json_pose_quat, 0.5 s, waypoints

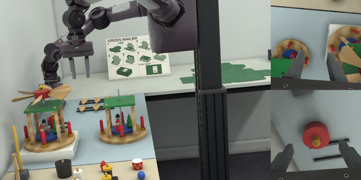R 637 -178 73, 3 26 -97, -99 12 0, 84. L 421 268 322, 0 0 -100, 100 -1 0, 40. Base. Camera 234 1754 649, -1 -96 -26, -100 3 -9
{"right": {"position": [0.637, -0.178, 0.073], "rotation": [0.098, -0.656, 0.743, 0.087], "gripper": 0.084}, "left": {"position": [0.421, 0.268, 0.322], "rotation": [0.000, 0.711, 0.704, 0.001], "gripper": 0.040}, "base": [0.000, 0.000, 0.000]}

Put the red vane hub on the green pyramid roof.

{"right": {"position": [0.639, -0.164, 0.018]}}
